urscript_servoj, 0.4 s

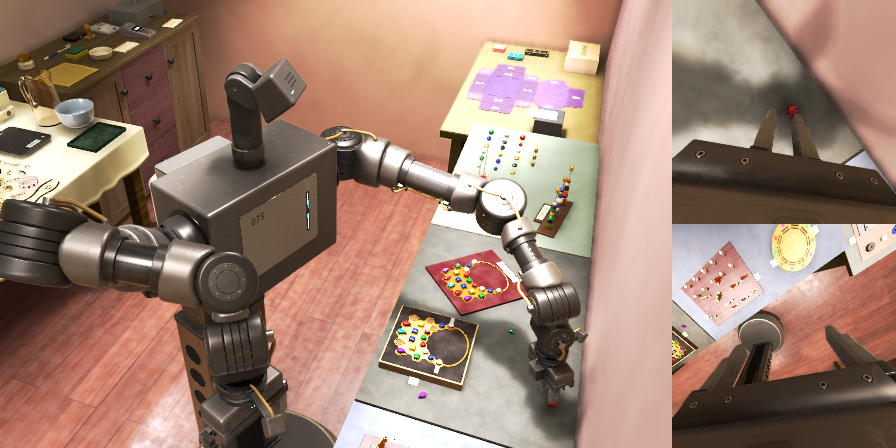R joints -25 140 35 112 -69 39 146, 447 -382 404, 0 0 -100, 0 -100 0, 110. L joints 85 21 -116 58 -63 0 7, 657 311 34, 12 12 -98, 84 -55 4, 22. Torso joints 831. Camera 898 -715 1206, -52 61 -60, 75 66 0
servoj([-0.4387, 2.4391, 0.6058, 1.9600, -1.2046, 0.6847, 2.5487]) # right
rq_move(0) # right
servoj([1.4861, 0.3702, -2.0253, 1.0101, -1.0971, 0.0044, 0.1270]) # left
rq_move(204) # left
set_torso([0.831])

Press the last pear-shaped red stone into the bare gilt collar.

servoj([-0.4393, 2.4395, 0.6060, 1.9595, -1.2045, 0.6856, 2.5487]) # right
servoj([1.4627, 0.3155, -2.0429, 0.8647, -1.0846, 0.0438, 0.0948]) # left
